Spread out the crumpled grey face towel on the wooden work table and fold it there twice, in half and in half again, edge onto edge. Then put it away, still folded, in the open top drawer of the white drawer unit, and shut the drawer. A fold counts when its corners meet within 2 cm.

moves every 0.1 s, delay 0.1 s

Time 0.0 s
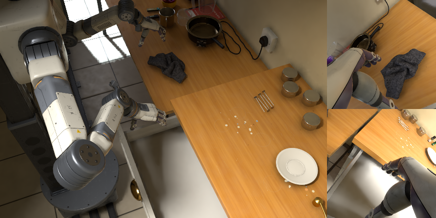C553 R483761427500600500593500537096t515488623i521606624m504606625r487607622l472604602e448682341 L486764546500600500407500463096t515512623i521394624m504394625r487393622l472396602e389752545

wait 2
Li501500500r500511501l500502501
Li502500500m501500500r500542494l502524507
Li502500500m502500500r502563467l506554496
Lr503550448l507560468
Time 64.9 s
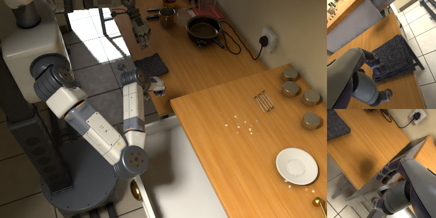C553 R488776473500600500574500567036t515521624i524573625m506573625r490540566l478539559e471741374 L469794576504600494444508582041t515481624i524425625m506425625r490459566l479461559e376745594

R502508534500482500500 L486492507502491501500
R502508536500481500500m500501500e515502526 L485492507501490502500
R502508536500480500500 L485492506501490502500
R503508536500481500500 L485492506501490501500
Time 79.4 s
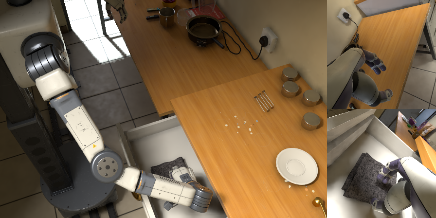C553 R511799383493598519465480592040t515519624i524574625m506574625r490540566l479539560e455727364 L441762586501600500407500536040t515481624i524425625m506425625r490459566l479461559e345680604

R494471499496513500500
R494477500495516500500
R494481500494518500500
R494480500494518499500
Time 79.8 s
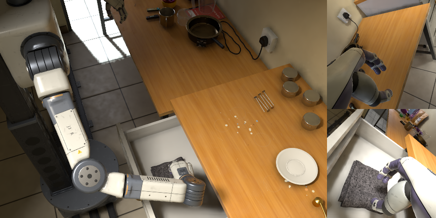C553 R509788382496599514481485597040t515519624i524574625m506574625r490540566l479539560e445721353 L441762586501600500407501536040t515481624i524425625m506425625r490459566l479461559e345680604

R493480499494519499500
R493480500494518499500e476475479
R494481500494517500500
R495483500495515500500
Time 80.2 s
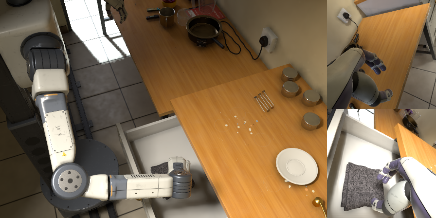C553 R507780382499600506505494600040t515519624i524574625m506574625r490540566l479539560e434712344 L441762586501600500407501536040t515481624i524425625m506425625r490459566l479461559e345680604

R496485500496513500500 L500500500
R496488499496511499500
R497493500498507499500
R498497500499503500500
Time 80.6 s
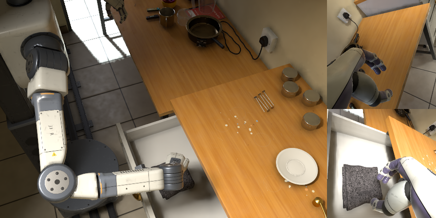C553 R505775382500600500522500598040t515519624i524574625m506574625r490540566l479539560e428707340 L441762586501600500407501536040t515481624i524425625m506425625r490459566l479461559e345679604

R500500500
hold
hold
hold
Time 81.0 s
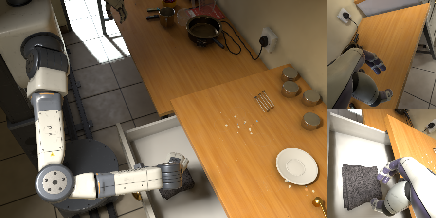C553 R505775382500600500523500597040t515519624i524574625m506574625r490540566l479539560e427706340 L441762586501600500407500536040t515481624i524425625m506425625r490459566l479461559e345679604

R487500489502504496500t500505500i500495500m500495500
R473499476505508493500t500511500i500489500m500489500
R458500464507511490500t500511500i500489500m500489500e425520507
R454498460507513488500t500510500i500489500m500489500e421525518
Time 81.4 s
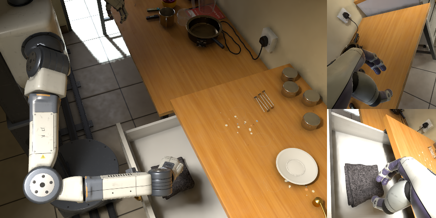C553 R498774375508600505531493595022t515528624i524565625m506565625r490540566l479539560e411711341 L441762586501600500407501536040t515481624i524425625m506425625r490459566l479461559e345679604

R452499458507514487500t500507500i500496500m500495500e422529529
R454499459507514487500t500502500i500496500m500496500e431534539
R456502462507513488500t500502500e444532543
R460507466508513488500t501505498i499496499m500496498l500500499
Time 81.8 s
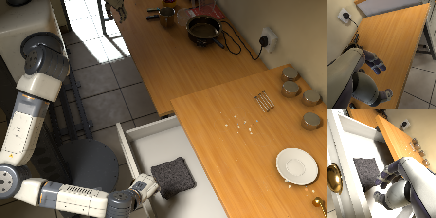C553 R483773361524596510543480588011t515534624i524559625m506559625r490540566l479539560e389720350 L440762586501600500407501536040t515481624i524425625m506425625r490459566l479461559e345679604

R468520473508511487500t500502500i500499500m500499500l500501500
R476534479509508485500t501507498i499497499m500496499r500500499l500500499
R485545488509506485500t501514495i499493497m499493497r500500497l501500498
R493549495508505486500t499500500i500499500m499500500r500500501l501500500
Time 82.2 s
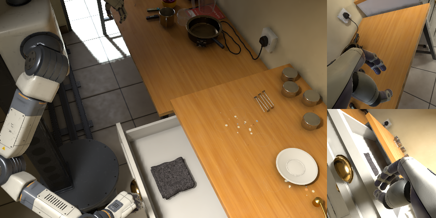C553 R471782351543589517549462578001t516539623i523556624m506555624r490540565l478539559e377730365 L440762586501600500407501536040t515481624i524425625m506425625r490459566l479461559e345680604

R497546499507504488500t499493503i501504502m500505502l500500501
R498538500505503490500r500500502
R499522500503502494500
hold
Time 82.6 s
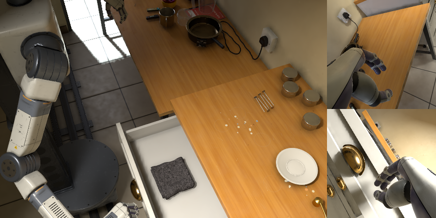C553 R471797351557579522546447572007t515536624i524558626m506558625r490540566l478539559e382741373 L441762586500600500407500536040t515481624i524425625m506425625r490459566l479461559e345680604

hold
hold
R509501503501501499500
R519501507503501498500
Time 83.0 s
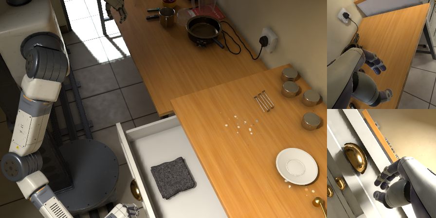C553 R471798351558578522546446571008t515535625i524558626m506558625r490540566l478539559e384742374 L440762586501600500407500536040t515481624i524425625m506425625r490459566l479461559e345680604

R530502511505502497500
R537502514506503496500e522511504
R541503516506504495500
R545503516506504494500
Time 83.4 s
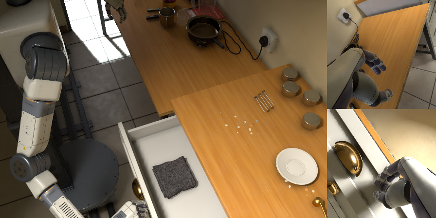C553 R481799355562574525545440566006t515535625i524558626m506554623r490540566l478539559e389745376 L440762586501600500407501536040t515481624i524425625m506425625r490459566l479461559e345680604

R546503516506504495500m500506503
R545503516506503495500m500506503
R544503516506504495500m500506502
R544503516507504495500
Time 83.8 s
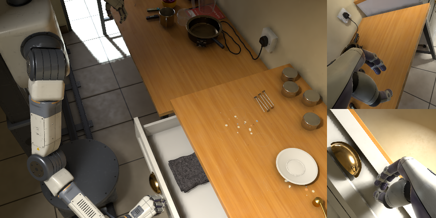C553 R498800361568567528543432559007t515535625i524558626m506557625r490540566l478539559e400750379 L440762586501600500407500536040t515481624i524425625m506425625r490459566l479461559e345679604

R544503516507504495500m500505501
R544502516506504495500
R544502516506504495500
R544503516506504495500
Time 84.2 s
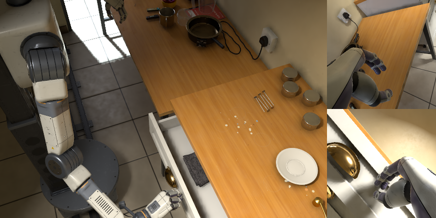C553 R513801367574560530541424550008t515535625i524558626m506558625r490540566l478539559e414753383 L440762586501600500407500536040t515481624i524425625m506425625r490459566l479461559e345679604

R544503516506504495500
R544503516506504495500m500504502
R541503515506503496500
R537503514505503496500
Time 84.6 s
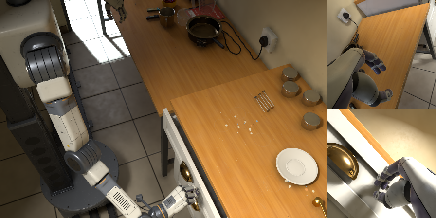C553 R529801374579552531538417542008t515535625i524558626m506559625r490540566l478539559e429754387 L440762586501600500407500536040t515481624i524425625m506425625r490459566l479461559e345679604

R529502511504503497500
R522501508503502498500m500502501
R513501504502501499500
hold
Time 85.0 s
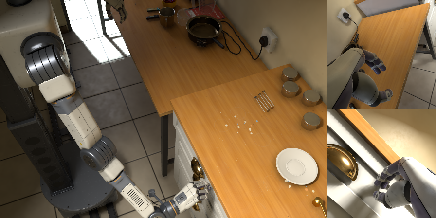C553 R539802378582547532535414536009t515535625i524558626m506560626r490540566l478539559e443750388 L440762586501600500407500536040t515481624i524425625m506425625r490459566l479461559e345680604

Rm499500500
Rm500498499
Rm500497499
hold
hold
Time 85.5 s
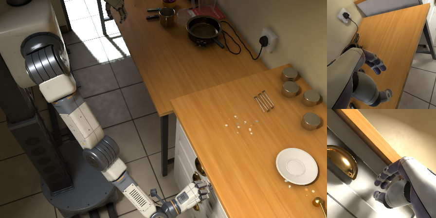C553 R540802378583547532535414536009t515535625i524558626m506559626r490540566l478539559e446749388 L440762586501600500407500536040t515481624i524425625m506425625r490459566l479461559e345680604

R502500501
R504500502
R506500502
R506500502
R506500502
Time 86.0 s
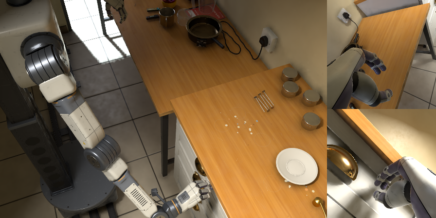C553 R542802378583547532535414536008t515535625i524558626m506559626r490540566l478539559e447748388 L440762586501600500407500536040t515481624i524425625m506425625r490459566l479461559e345679604

R506500503
R507500503
R506500503
R507500503
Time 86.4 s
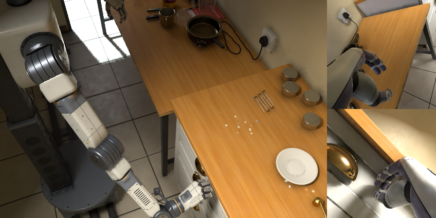C553 R544802379583547532535413536007t515535625i524558626m506557625r490540566l478539559e450746387 L440762586501600500407500536040t515481624i524425625m506425625r490459566l479461559e345679604

R509501503
R501501500i501503501m501504502
Ri501505501
Rm501506503
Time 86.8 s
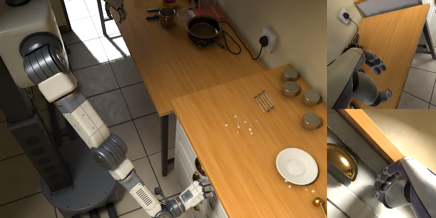C553 R544802379583546532535413536005t515535625i523555625m506554623r490540566l478539559e453744386 L440762586501600500407501536040t515481624i524425625m506425625r490459566l479461559e345679604

Ri500504501m500505502
Rm500506502
Rm500506502
R500499499t500494500i501510501m500513502
